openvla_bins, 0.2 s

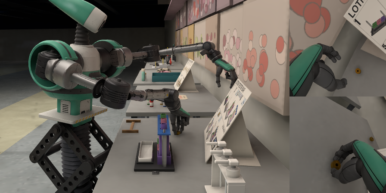R 154 165 1531, 1 98 18, 55 -15 82, 19, tips 16 31 123, 24 64 124, 6 65 125, -10 40 63, -21 39 57. L 412 -57 1640, 1 98 17, -80 -9 59, 52, tips 15 -13 124, 24 -80 125, 7 -81 125, -10 -40 66, -22 -39 60. Base. Camera 1297, -1 -98 -17

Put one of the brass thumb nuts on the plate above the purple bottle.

127 112 125 128 124 127 10 127 122 132 128 130 129 129 129 129 128 128 126 128 129 127 128 128 128 128 128 128 140 128 128 128 128 128 128 128 128 128 128 128 128 128 128 128 128 128 128
